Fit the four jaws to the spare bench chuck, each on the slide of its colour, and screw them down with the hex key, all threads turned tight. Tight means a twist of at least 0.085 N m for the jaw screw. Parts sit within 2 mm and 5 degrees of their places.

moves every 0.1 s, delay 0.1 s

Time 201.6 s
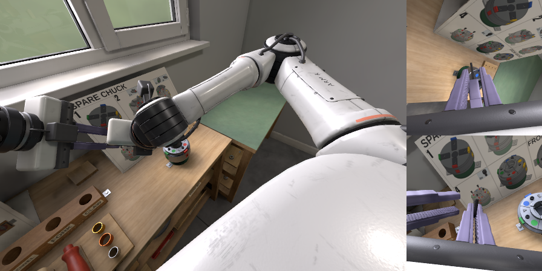C545 R446580326441567545581548535005e545527341 L437575324523577560498439579022e387563231

R500500500500500500500
hold
L500502501
L501512506499500500500
L503523511
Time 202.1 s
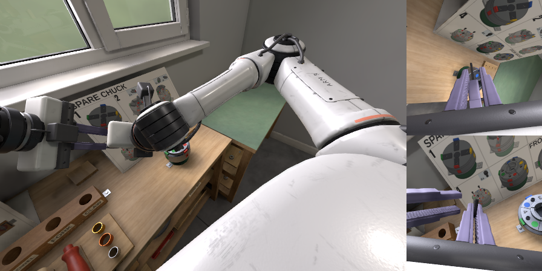C545 R446580325440565546580547538005e545527341 L437576325522577560498439579022e387563231

L504525514499500500500
L504522514
L503513509
hold
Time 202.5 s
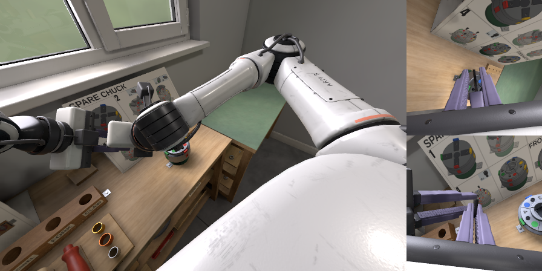C545 R446580325440566546580547537005e545527341 L439586330523578558498441581022e390567233

R500500500
L500500499500499500477
hold
hold
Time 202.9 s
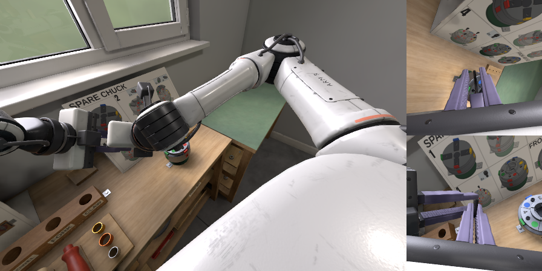C545 R446580325440565546580547537005e545527341 L439587330522578559497440580022e391568233

hold
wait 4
R500500500500500500517
hold
hold
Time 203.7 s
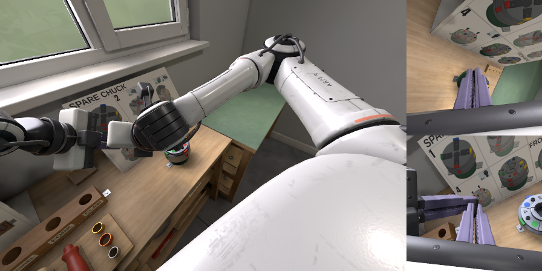C545 R446580325440566545580547538005e545527341 L439587330522578559497441580004e391568233

hold
hold
R500500500
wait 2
R506494496
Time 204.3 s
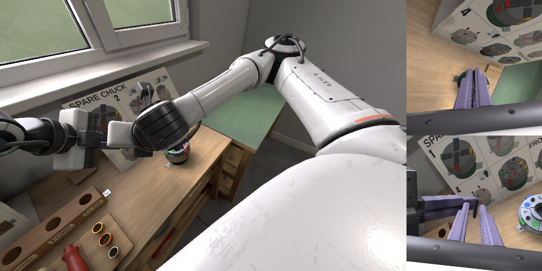C545 R446580325440566545580547537022e545527341 L439587330522578559497441580004e391568233

R512487492
R516483489
R520482489500500499500 L498499500500500502500
R529483496497499493500 L487496499501501513500
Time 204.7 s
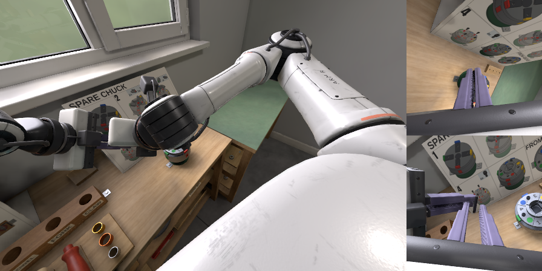C545 R450575322440565545580547538022e547524341 L439587330522578559497440580004e391568233

R539488506493499486500 L472492498501502525500
R546494521493498483500e548489495 L454489496500503532500
R549499533495498484500 L440488495499504532500
R551502539498499486500 L434491494497506527500
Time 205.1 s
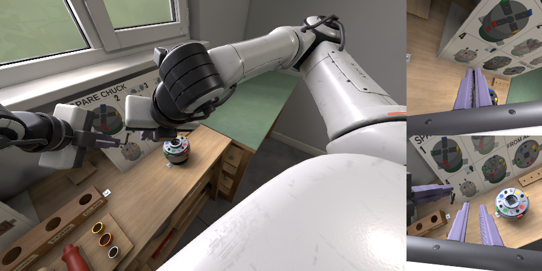C545 R466570325451577540586536536022e562519340 L427584330498580559519442579004e388561234

R551502541502499488500 L433495495495507523500
R550501541506499490500 L434499496492506521500
R550501541508500490500e542507484 L435504496489504521500
R548501540507500491500 L439514497487502520500
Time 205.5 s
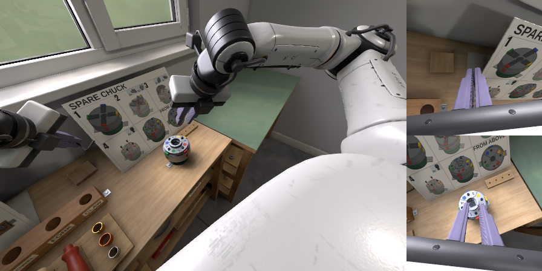C545 R488570342464584540590520539022e584523335 L398581328474579555546460579004e383553228

R545500538506500492500 L445527500487500518500
R537501531505500492500 L457541504489499514500
R527500523505500493500 L468550507492500510500
R514500512503500495500 L475554508495500508500
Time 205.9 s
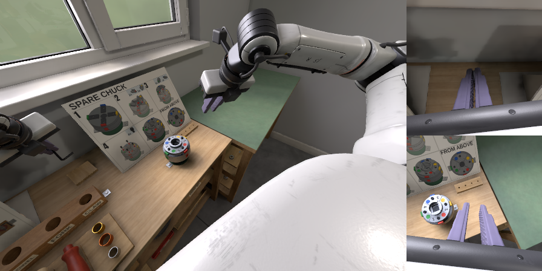C545 R508570358474584547591505540022e599528327 L374592328454579540554489584004e384552230

R505500504 L482553508496500506500
L490543506
L495531504499500502500
L499516502
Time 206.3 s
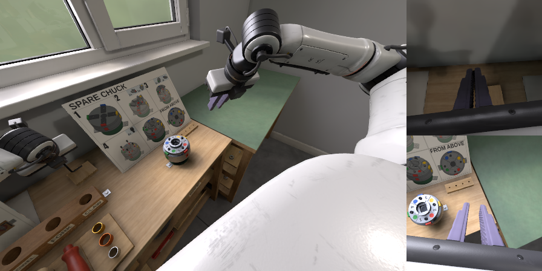C545 R512571361478584549591500540022e600528326 L365613331447577535554500584004e388560233

L501506501
hold
hold
hold
Re501496500 L501506501e502499499
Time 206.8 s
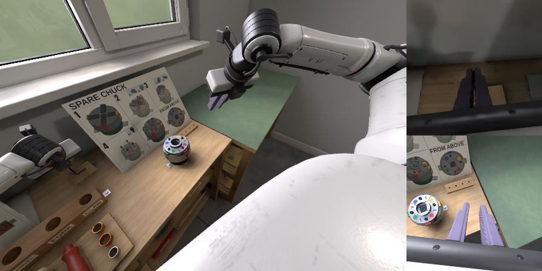C545 R512570361478584550592500540022e600528326 L365618331446577534554501584004e389561234

L502512501501501499500
L501513501
L500510500
L500504501
